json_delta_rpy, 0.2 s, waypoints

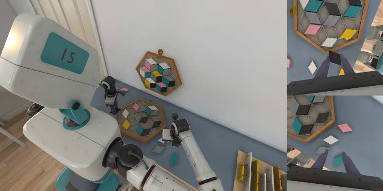R 293 -356 81, 13 5 -99, 33 -94 0, 59. L 353 77 82, 0 1 -100, -94 -35 -1, 43. Base. Camera -75 -358 834, 62 31 -72, 45 -89 0

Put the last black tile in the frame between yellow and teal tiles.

{"right": {"position": {"x": -26.8, "y": -28.4, "z": -11.6}, "rotation": {"roll": -1.6, "pitch": 4.1, "yaw": 3.5}}, "left": {"position": {"x": -11.4, "y": -48.1, "z": 0.0}, "rotation": {"roll": -0.5, "pitch": 0.3, "yaw": 3.5}, "grip": 0.26}, "base": {"forward": -0.1, "left": 0.0, "turn_left": 0.0}}
